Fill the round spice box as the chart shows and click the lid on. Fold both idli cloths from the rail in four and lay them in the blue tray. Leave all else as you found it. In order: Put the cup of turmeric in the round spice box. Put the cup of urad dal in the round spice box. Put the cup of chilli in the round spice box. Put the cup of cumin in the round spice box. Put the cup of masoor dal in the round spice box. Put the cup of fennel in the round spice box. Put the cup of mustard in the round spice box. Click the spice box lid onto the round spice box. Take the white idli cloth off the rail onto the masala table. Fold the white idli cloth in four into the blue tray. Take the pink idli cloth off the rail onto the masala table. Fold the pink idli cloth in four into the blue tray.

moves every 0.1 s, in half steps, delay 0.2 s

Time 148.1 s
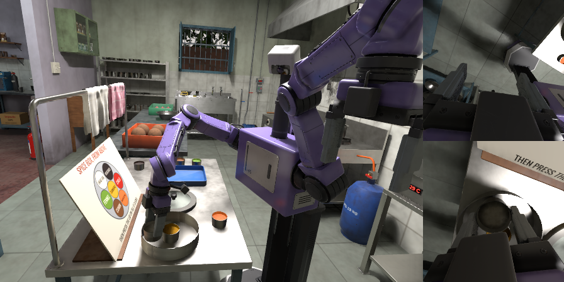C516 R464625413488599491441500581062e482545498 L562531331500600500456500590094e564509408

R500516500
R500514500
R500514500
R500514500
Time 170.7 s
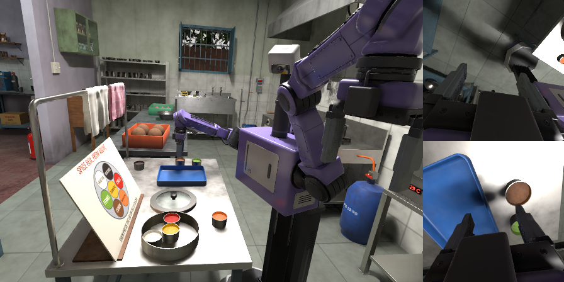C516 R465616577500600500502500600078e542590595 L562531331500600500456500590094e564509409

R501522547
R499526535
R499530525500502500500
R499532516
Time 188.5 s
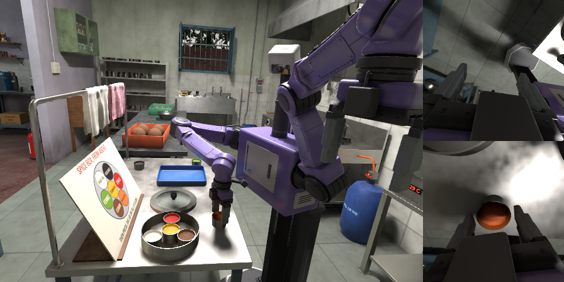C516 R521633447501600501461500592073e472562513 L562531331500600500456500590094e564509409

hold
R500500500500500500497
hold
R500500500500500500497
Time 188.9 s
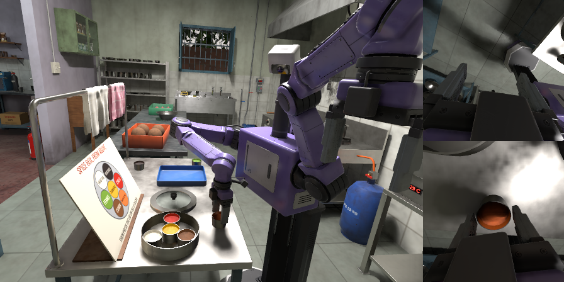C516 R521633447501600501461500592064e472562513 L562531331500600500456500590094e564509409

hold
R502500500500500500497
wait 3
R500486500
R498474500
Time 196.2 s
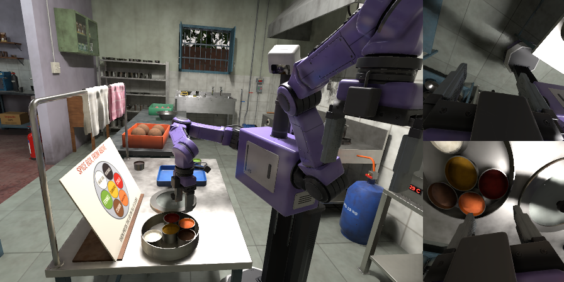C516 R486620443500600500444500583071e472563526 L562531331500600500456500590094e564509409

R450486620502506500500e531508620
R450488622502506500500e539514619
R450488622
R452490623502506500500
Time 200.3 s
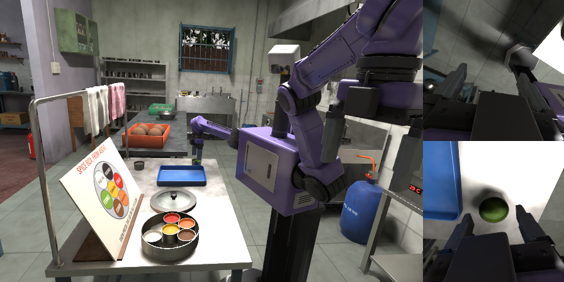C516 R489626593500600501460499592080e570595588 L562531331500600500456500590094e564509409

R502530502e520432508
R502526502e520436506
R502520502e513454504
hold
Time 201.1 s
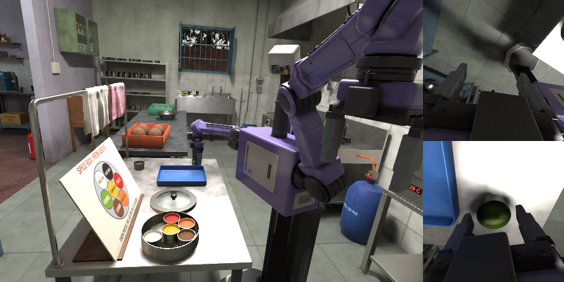C516 R490632593500600500461500592080e573583589 L562531331500600500456500590094e564509408

R500500500500500500497
hold
R500500500500500500497
R500500500500500500497
R500500500500500500497
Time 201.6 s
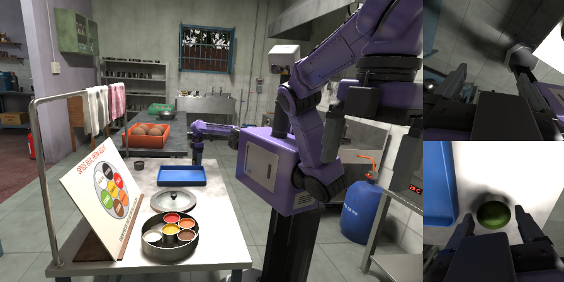C516 R490632593500600500461500592077e573583589 L562531331500600500456500590094e564509408

R500500500500500500497
R500500500500500500497
R500500500500500500497
R500500500500500500497
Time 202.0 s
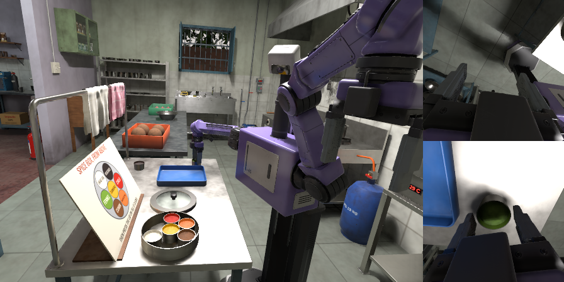C516 R490633593500600500461500592071e573583589 L562531331500600500456500590094e564509408

R500500500500500500497
R500500500500500500497
R500500500500500500497
R500498500500500500497
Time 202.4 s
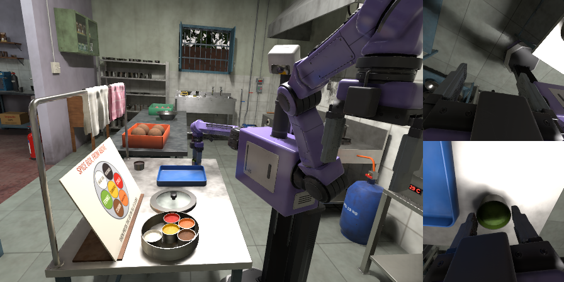C516 R490633593500600500461500592064e573583589 L562531331500600500456500590094e564509408

R500498500500500500497
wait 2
R500488498
R500474498
R499460496
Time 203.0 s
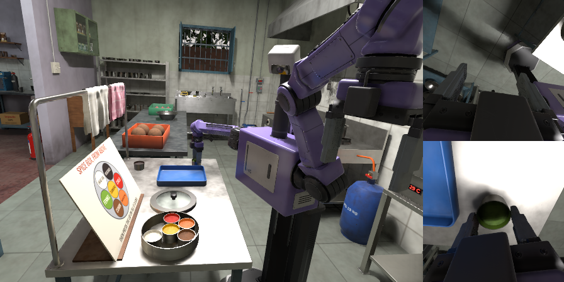C516 R490632593500600500461500592061e573583590 L562531331500600500456500590094e564509408

R497454496
R495454493
R490460488500496502500
R482464479500492500500
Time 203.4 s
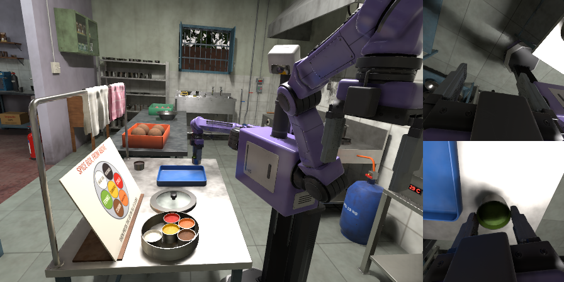C516 R490627593500600500461500592061e573580590 L562531331500600500456500590094e564509409

R473468466500490500500
R460470449500488500500e452482517
R448472431500486500500e439484522
R436474410500484500500
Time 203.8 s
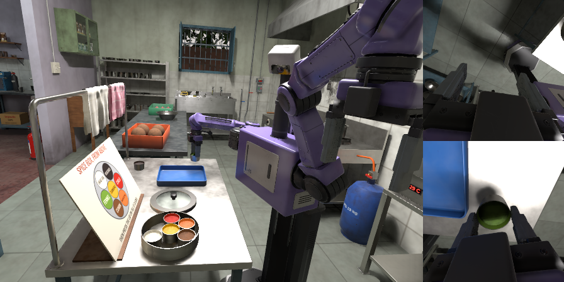C516 R487622590500600500458500591061e571576591 L562531331500600500456500590094e564509409

R429478395500482500500
R429480383500482500500
R434484376498480500500
R448486376498478502500
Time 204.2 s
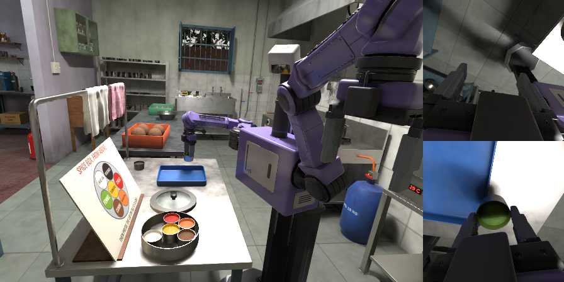C516 R477617576500600500450500587061e560573595 L562531331500600500456500590094e564509409

R460488377498474502500
R470490377500472502500
R474490377500472500500
R478492374500472500500
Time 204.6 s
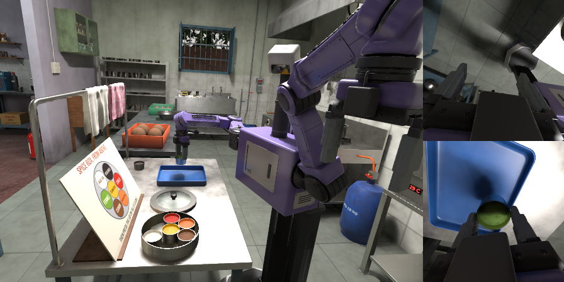C516 R468615556500600500440500580061e543570596 L562531331500600500456500590094e564509409

R478492372498472500500
R481492369498470500500
R485492368498470500500
R489494366500470500500
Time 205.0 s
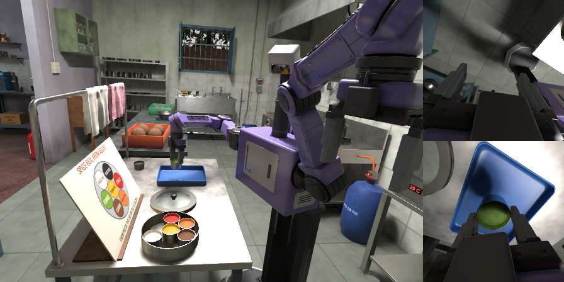C516 R465614536500600500428500570061e527570595 L562531331500600500456500590094e564509409

R493496365500472500500
R497496366500472502500
R501496367498472502500
R506496371498472502500
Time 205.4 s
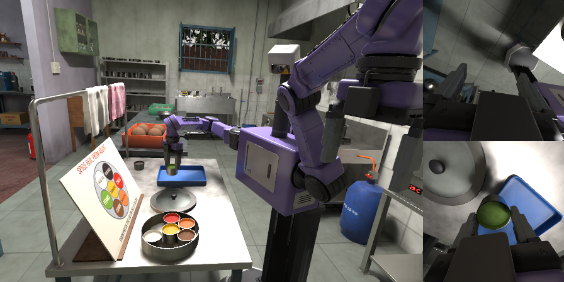C516 R463613518500600500419500559061e508571587 L562531331500600500456500590094e564509409

R510498372498472500500
R514500371498474500500e413508407
R516500373498476500500e422510401
R520500372500476500500e425508394
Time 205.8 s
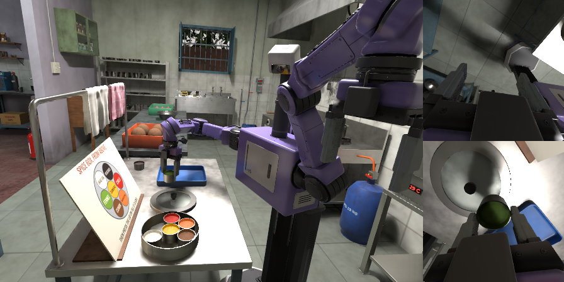C516 R464613495500600500410500544061e492573575 L562531331500600500456500590094e564509409

R522500372500476500500e434506388
R524502371500476500500e441504385
R524502371498476500500e451504383
R527502373498478500500e459502382
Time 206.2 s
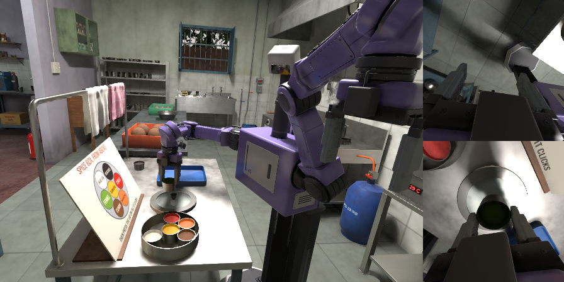C516 R466613478500600501406500533061e480574559 L562531331500600500456500590094e564509409

R527502373498478500500e469504380
R525502373498478502500e477502378
R525504373498476502500e486506372
R523506375498478500500e494508375
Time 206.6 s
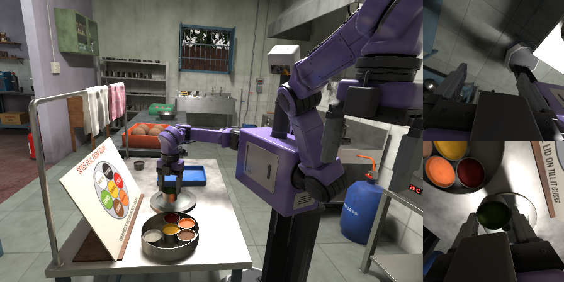C516 R471613455500600500402500520061e473574540 L562531331500600500456500590094e564509408

R522506380498478500500e502508382
R517506389498480500500e509510388
R515506395498480500500
R510506404498482500500
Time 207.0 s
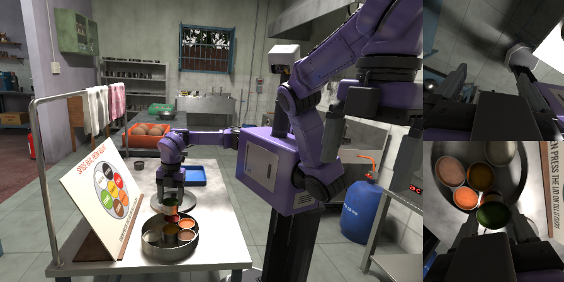C516 R475614438500600501400500509061e471575520 L562531331500600500456500590094e564509409

R510506413498484500500
R508510423498486502500e522512424
R505512430498488502500
R502516438498490502500
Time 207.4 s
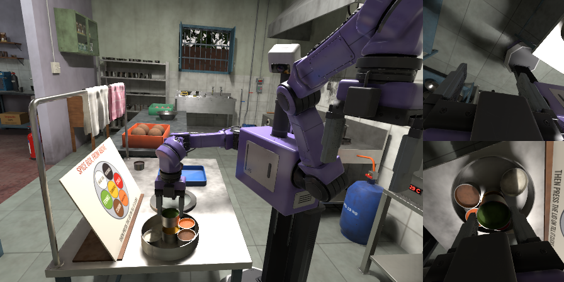C516 R477615420501600500400501498061e474576504 L562531331500600500456500590094e564508409

R500514449500492500500
R500512465
hold
hold
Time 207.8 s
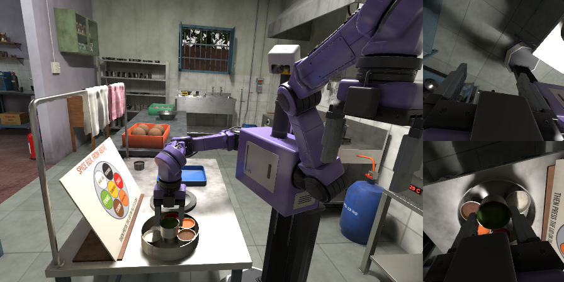C516 R478617411500600500400500492061e477577494 L562531331500600500456500590094e564509409

hold
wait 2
R500502490498498500500
R501506482498496500500
R503506481
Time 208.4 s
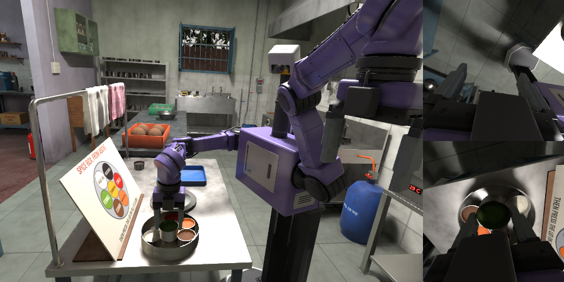C516 R478618409500600500400500492061e478578492 L562531331500600500456500590094e564509409

hold
hold
hold
hold
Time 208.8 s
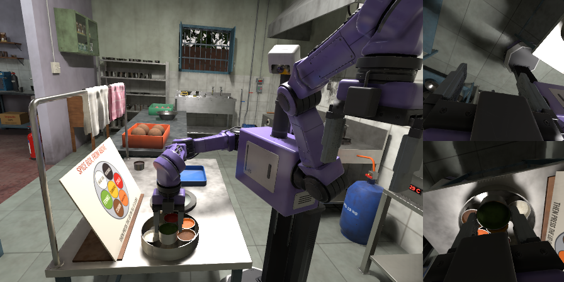C516 R478619407500600500400500490061e479578490 L562531331500600500456500590094e564509409

R500502502
R500506502
R500510502
R502512502e502516498
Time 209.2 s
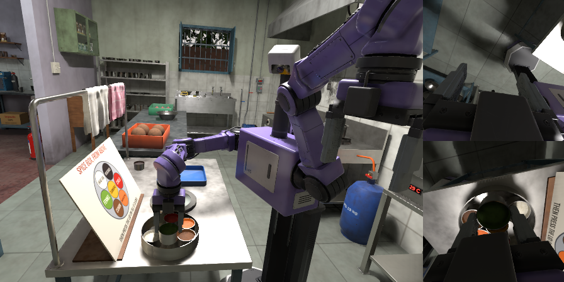C516 R478619407500600499400500490061e479578490 L562531331500600500456500590094e564509409

R502514502e502516498
R502514502
R500514502
R500516502
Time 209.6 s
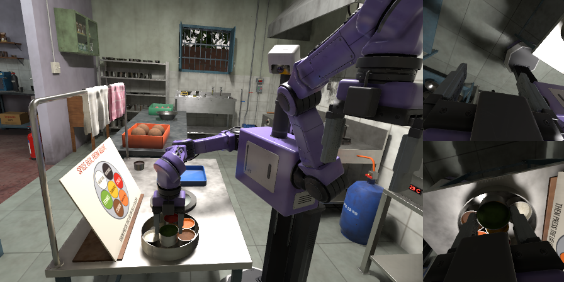C516 R479621407500600500400500490061e479580490 L562531331500600500456500590094e564509409

R500516502
R500516500502500500500
R500514500
R500514500
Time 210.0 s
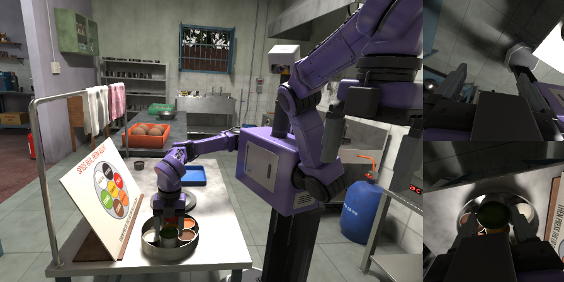C516 R479623407500600500400500490061e479581490 L562531331500600500456500590094e564509409

R500514500
R500516500
R500516500
R500516502
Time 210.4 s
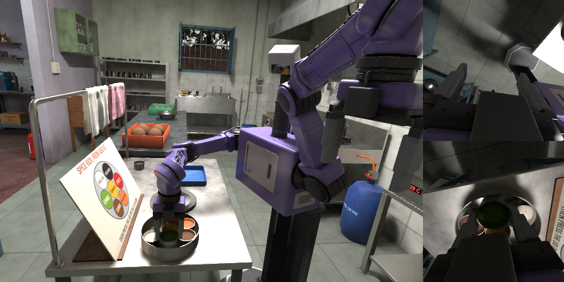C516 R479626407500600500400500490061e480582490 L562531331500600500456500590094e564509409

R500514502
R500512502
R500510500
hold
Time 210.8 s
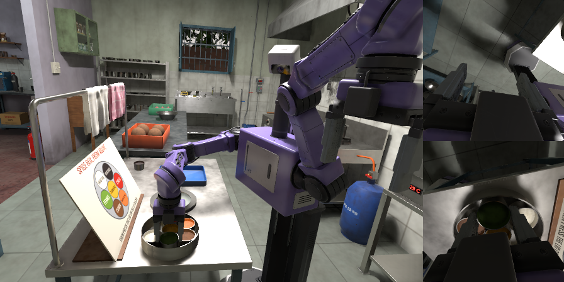C516 R479628407500600500400500490061e480584490 L562531331500600500456500590094e564509409

hold
hold
hold
R500498500500500500506
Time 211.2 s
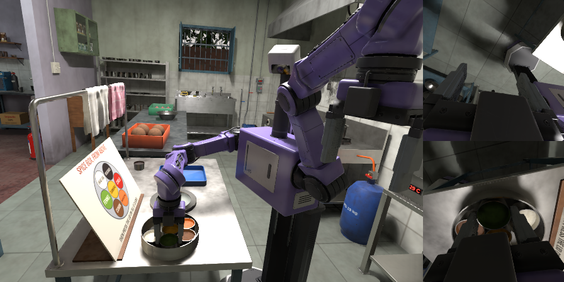C516 R479630407500600500400500490061e480584490 L562531331500600500456500590094e564509409

hold
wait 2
R500498500
R500494500
R500488500e500500502
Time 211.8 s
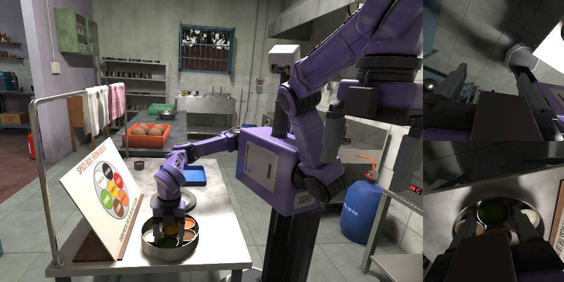C516 R479630407500600500400500490067e480584490 L562531331500600500456500590094e564509409

R500480502e500496498
R502472502
R502468502
R500472500
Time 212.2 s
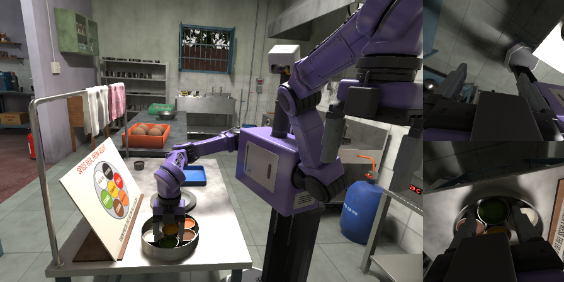C516 R479628407500600500401500490067e480584490 L562531331500600500456500590094e564509409

R500482500
hold
hold
hold
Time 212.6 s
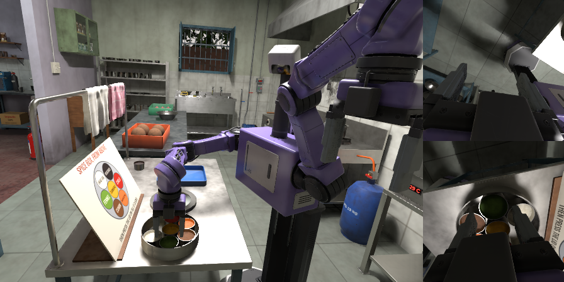C516 R479624407500600500400500490067e480581490 L562531331500600500456500590094e564509409

R498496513498502500500
R497492525498506500503
R494486542498512500500
R492482556500516500500e476488554
R491478571500520500500e474490564
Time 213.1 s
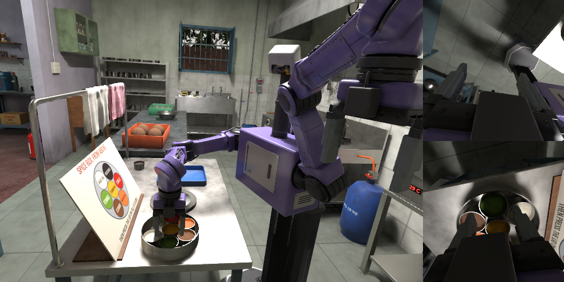C516 R479623408500600500400500491070e479581492 L562531331500600500456500590094e564509409

R489478583500524500500e472488579
R486480596500528500500e473488593
R484486609500532500503e476486606
R482490619502534500500e481484614
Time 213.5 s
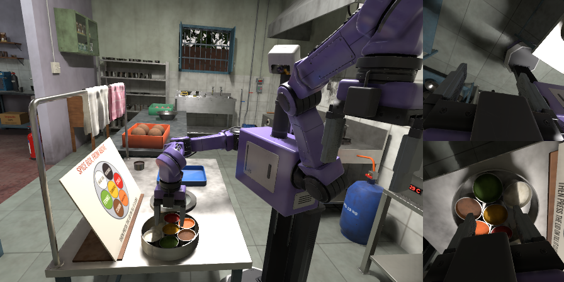C516 R477620418499600499400499501070e475579501 L562531331500600500456500590094e564509408

R481492624502536498500e488486620
R479494626502538498500e497488621
R477494625502538498500
R475496625502538500500
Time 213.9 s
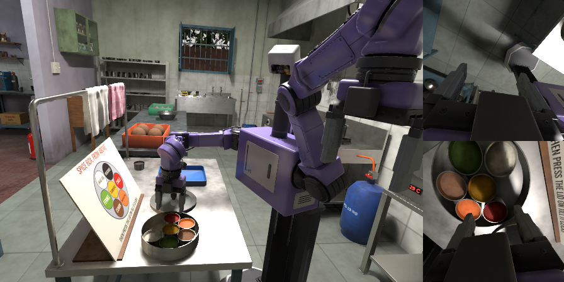C516 R474618436499600499402499518073e471577519 L562531331500600500456500590094e564509409

R473496625502538500500e521490620
R473496625500538498503
R473496625500538498500
R471496626500536498500
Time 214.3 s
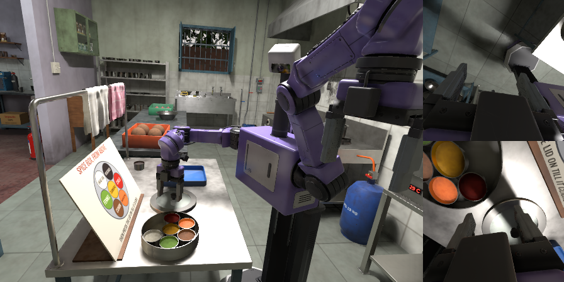C516 R471617452499600499406499535073e472575538 L562531331500600500456500590094e564508409

R471498624502536500500e551494608
R468498622502538500500e556496599
R468500620502538500500e563500596
R464500621502538500503
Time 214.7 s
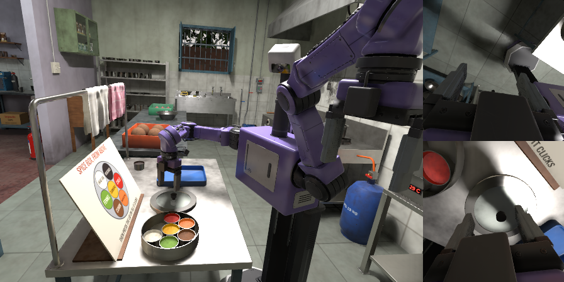C516 R466617474499600499417500555076e479574557 L562531331500600500456500590094e564508409

R462500619502538498500
R457502618502540498500
R455502617500540500500
R449504616500540500500
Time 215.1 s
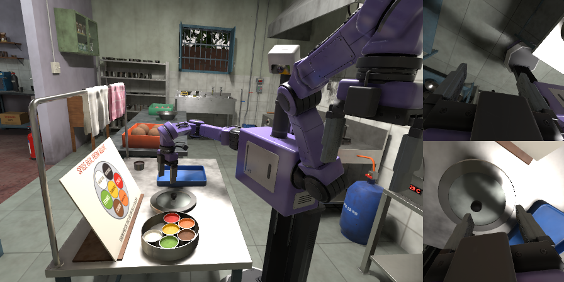C516 R461617493499600499430500571079e489574572 L562531331500600500456500590094e564509408

R445506614500540500500
R440506613502540500500
R438508612502540500500
R436508610502540500500
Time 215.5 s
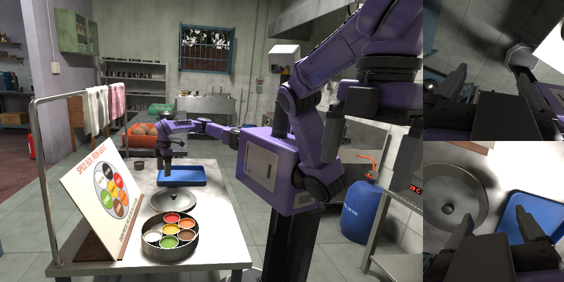C516 R453617511500600499447501585079e499573581 L562531331500600500456500590094e564509408

R433508607500540500500
R432508605500538500500
R430508603500538502500
R427508599500534502500
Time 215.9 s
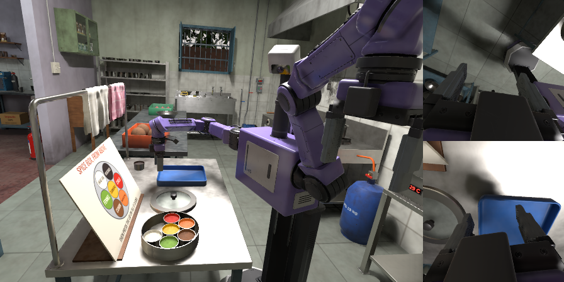C516 R443618528500600499466501594079e504572585 L562531331500600500456500590094e564509409

R427508595500530502500
R425510588502526500500
R426510581502524500500
R427510575502522500500
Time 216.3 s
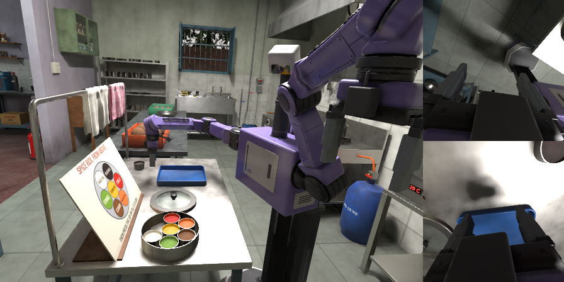C516 R432620544500600499485501599079e505573585 L562531331500600500456500590094e564509409

R430510568500520502500
R436512561500518502500e465510474 Le500500500
R441512554500518502500
R448514547500516502500
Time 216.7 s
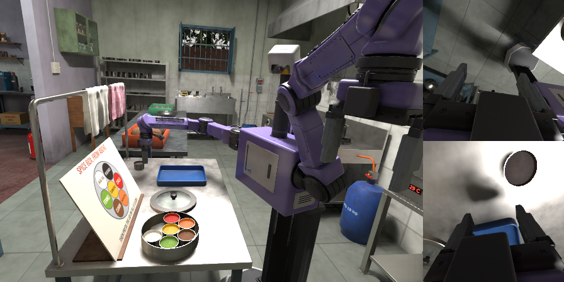C516 R422621555501600499496501600079e500573582 L562531331500600500456500590094e564509409

R453514540502514502500
R457516533
R464518527
R470520522500502502500
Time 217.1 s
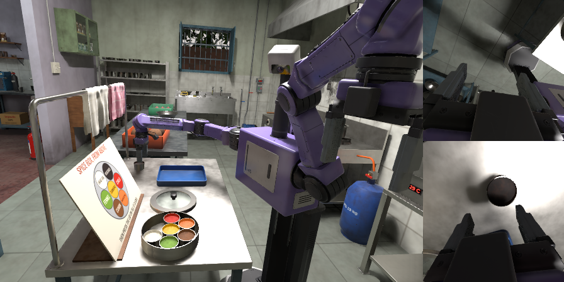C516 R412623565500600499507501600079e494574577 L562531331500600500456500590094e564509409

R475518517
R484514511
hold
hold
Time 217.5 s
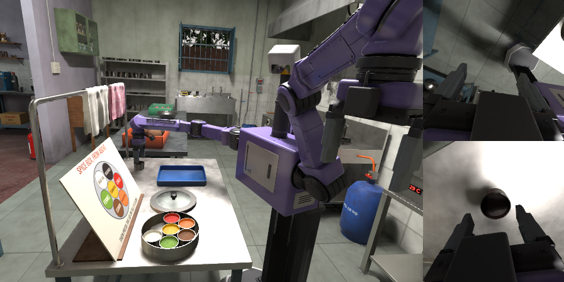C516 R407626568500600499509501600079e490575573 L562531331500600500456500590094e564509409

hold
hold
R500508500
R502516500
R502522500502500500500
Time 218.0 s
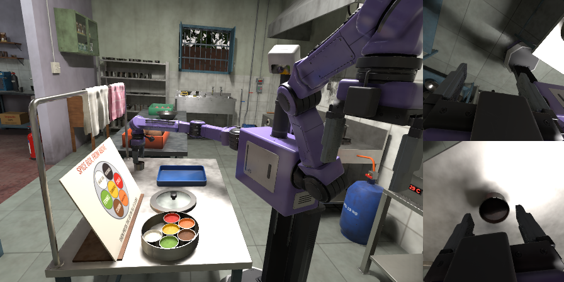C516 R405627570499600499509501600079e489575572 L562531331500600500456500590094e564509409

R504524499
R502520500
R502518500
hold
